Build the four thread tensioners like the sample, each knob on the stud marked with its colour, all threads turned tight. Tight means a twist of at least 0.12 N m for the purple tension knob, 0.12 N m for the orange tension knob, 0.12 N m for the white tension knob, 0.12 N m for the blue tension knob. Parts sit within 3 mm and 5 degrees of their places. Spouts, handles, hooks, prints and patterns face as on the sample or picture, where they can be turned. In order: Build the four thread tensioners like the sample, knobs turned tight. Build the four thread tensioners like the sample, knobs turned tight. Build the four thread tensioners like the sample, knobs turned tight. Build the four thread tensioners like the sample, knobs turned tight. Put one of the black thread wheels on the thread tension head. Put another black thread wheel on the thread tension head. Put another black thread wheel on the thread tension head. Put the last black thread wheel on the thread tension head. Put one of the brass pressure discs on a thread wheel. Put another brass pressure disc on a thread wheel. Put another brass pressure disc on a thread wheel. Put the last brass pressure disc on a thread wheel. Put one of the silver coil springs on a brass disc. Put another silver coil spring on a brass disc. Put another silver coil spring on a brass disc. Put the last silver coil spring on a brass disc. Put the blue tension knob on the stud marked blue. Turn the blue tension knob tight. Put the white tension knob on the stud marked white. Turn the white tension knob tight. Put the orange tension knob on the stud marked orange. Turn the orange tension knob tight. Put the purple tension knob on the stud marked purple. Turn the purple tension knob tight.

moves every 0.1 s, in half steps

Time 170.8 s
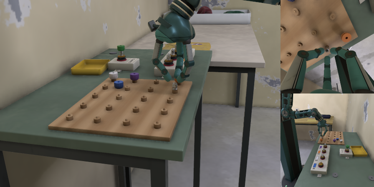C520 R520562443500600500599500512019t500482652i516509652m485509652e601506427

hold
hold
hold
R500514500
R499526499
R499526499
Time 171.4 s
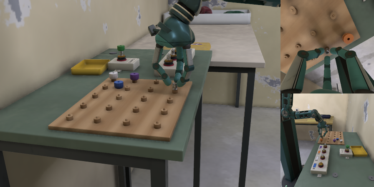C520 R520566443500600500599500511019t500482652i516509652m485509652e601506427

R500518500
R500510500
hold
hold
Rt500503500i498499500m502499500
Rt500505500i496498500m504498500
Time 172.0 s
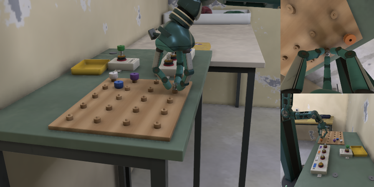C520 R520568443500600500599500512017t500484652i515509652m485508652e601506427

hold
Rt500501500i499500500m501499500
Rt500503499i496497498m504497498
hold
hold
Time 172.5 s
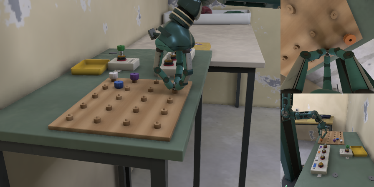C520 R520568443500600500599500512010t500487652i512507652m488507652e601506427

hold
R499492501
R500482503
R502466513501502499500
R505454527501504499500
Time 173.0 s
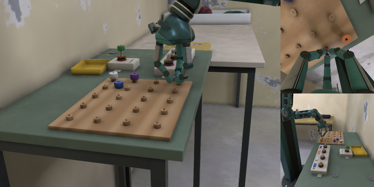C520 R521563445500600500599500511010t500487652i512507652m488507652e601506427

R506446546500506500500
R508448568500506500500
R512458584500506500500
R512470596500506500500
R514484600501506499500
